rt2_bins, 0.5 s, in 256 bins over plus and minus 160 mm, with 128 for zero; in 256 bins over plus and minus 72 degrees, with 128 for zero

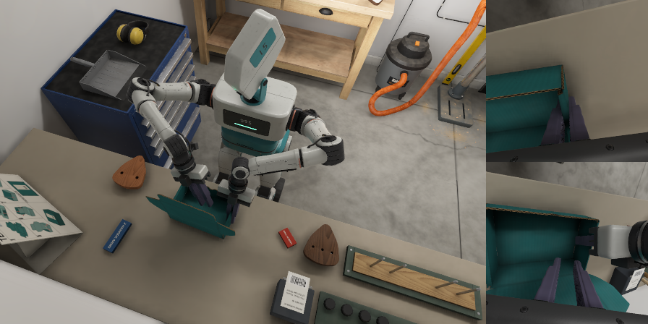R 519 -24 128, 23 43 -88, 1 90 44, 26. L 511 69 25, 38 -1 -93, 3 100 0, 8. Base. Camera 908 228 1151, -50 -15 -85, -33 94 3

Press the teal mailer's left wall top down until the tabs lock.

0 147 200 110 159 140 136 204 128 128 128 128 128 128 255 128 128 128
